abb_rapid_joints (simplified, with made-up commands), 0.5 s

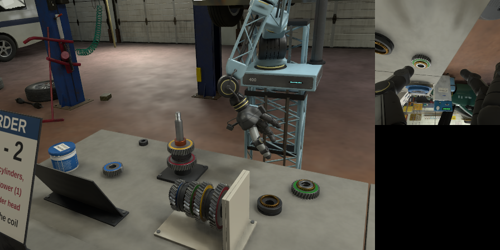R joints -21 42 -29 124 -108 -57 -71, 568 125 1051, -6 56 -82, -100 -10 1, 109, tips 0 -67 176, 30 125 157, 0 65 178, -30 124 157. Torso joints 694. Base. Camera 1664 372 1628, -81 -44 -40, -45 89 -7
MoveAbsJ [-20.8,41.7,-28.8,123.9,-108.0,-56.9,-70.5], v10, fine, tool0;
g_MoveTo 108.6;
Set_thumb [0.0,-67.0,175.7];
Set_index [30.3,124.5,157.1];
Set_middle [0.0,64.9,178.4];
Set_ring [-30.3,124.4,156.8];
Set_torso [694.1];
Set_base [0.0,0.0,0.0];

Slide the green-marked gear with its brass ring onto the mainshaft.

MoveAbsJ [-27.0,50.0,-24.4,109.8,-110.6,-58.4,-65.7], v300, fine, tool0;
g_MoveTo 109.0;
Set_thumb [0.0,-67.7,175.6];
Set_index [30.3,124.6,157.0];
Set_middle [0.0,65.0,178.3];
Set_ring [-30.3,124.1,156.9];
